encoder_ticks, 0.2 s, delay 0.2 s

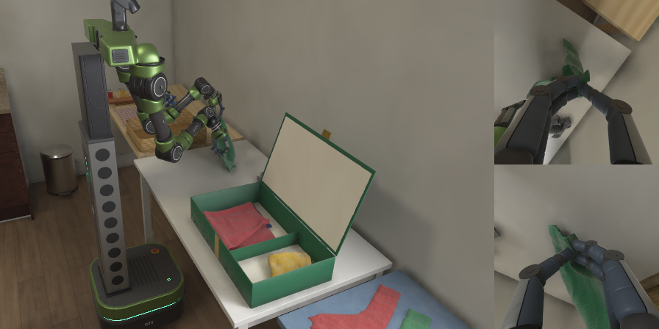R joints -37 13 95 -41 -94 -106, 519 12 115, 8 3 -100, -72 69 -4, 0, tips 0 -11 144, 12 2 145, -12 3 145. L joints -5 12 117 -17 -82 -157, 591 211 240, 19 0 -98, 92 36 17, 0, tips 0 10 144, 12 -3 147, -12 -3 146. Torso joints 678. Base. Camera -358 -1929 1185, 42 78 -47, 89 -45 5
1629,2198,3131,1582,979,836,0,0,-11,144,12,2,145,-12,3,145,1990,2183,3383,1850,1120,259,0,0,10,144,12,-3,147,-12,-3,146,678,0,0,2048

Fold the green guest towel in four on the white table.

1651,2156,3284,1597,1017,662,0,0,15,129,12,-18,133,-12,-17,134,1979,2172,3456,1841,1078,251,0,0,-18,127,12,21,132,-12,18,134,678,0,0,2048
